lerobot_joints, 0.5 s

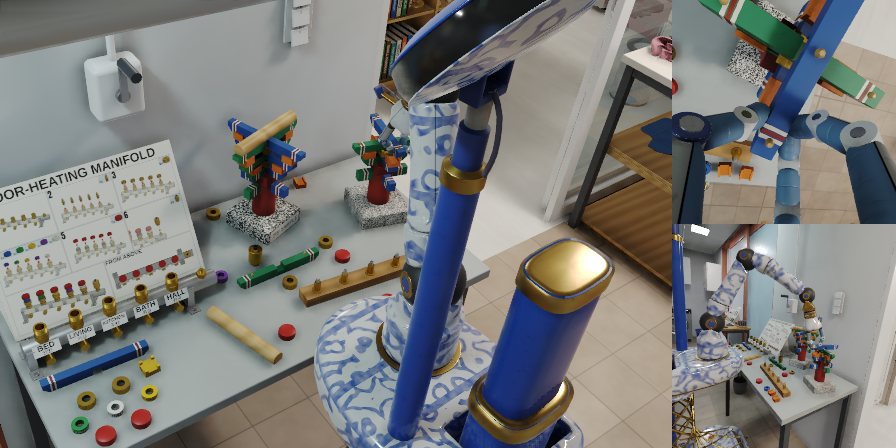R joints 19 21 -24 103 17 43 56, 467 -308 974, 26 -14 -96, -31 -95 5, 10, tips 0 -20 145, 5 8 142, -5 8 143. Torso joints 490. Base. Camera -528 791 1964, 56 -52 -64, -62 -78 9
{"j1.pos": 19.3, "j2.pos": 20.7, "j3.pos": -23.7, "j4.pos": 102.9, "j5.pos": 17.4, "j6.pos": 42.6, "j7.pos": 55.7, "grip.pos": 7, "thumb_x.pos": 0.0, "thumb_y.pos": -20.0, "thumb_z.pos": 145.1, "index_x.pos": 5.0, "index_y.pos": 7.8, "index_z.pos": 142.0, "middle_x.pos": -4.8, "middle_y.pos": 7.7, "middle_z.pos": 142.6, "t1.pos": 489.6, "forward.pos": 0.0, "left.pos": 0.0, "turn_left.pos": 0.0}

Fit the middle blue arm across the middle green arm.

{"j1.pos": 19.7, "j2.pos": 21.6, "j3.pos": -23.3, "j4.pos": 103.6, "j5.pos": 18.2, "j6.pos": 41.1, "j7.pos": 54.9, "grip.pos": 18, "thumb_x.pos": 0.0, "thumb_y.pos": 11.8, "thumb_z.pos": 124.6, "index_x.pos": -21.5, "index_y.pos": -12.5, "index_z.pos": 114.4, "middle_x.pos": 22.6, "middle_y.pos": -13.5, "middle_z.pos": 114.0, "t1.pos": 489.6, "forward.pos": 0.0, "left.pos": 0.0, "turn_left.pos": 0.0}
